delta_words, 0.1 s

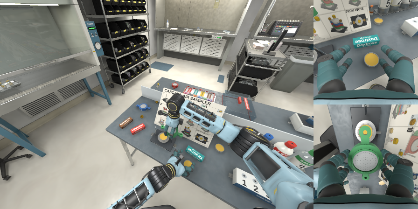R 89 540 363, 1 100 0, 48 0 88, 64, tips 19 -41 131, 19 40 131, -19 40 131, -19 -41 131. L 157 617 223, 69 51 51, 60 1 -80, 67, tips 19 42 131, 19 -42 131, -19 -42 131, -19 41 131. Base. Camera 699, 0 67 74, 100 0 0

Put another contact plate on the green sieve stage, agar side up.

R right 1 tipaway 0 close 15t499515499i502474495m502474495r502527495 L right 16 down 2 near 13 cw 3 open 1t500500500i500500500m500500500r500500500
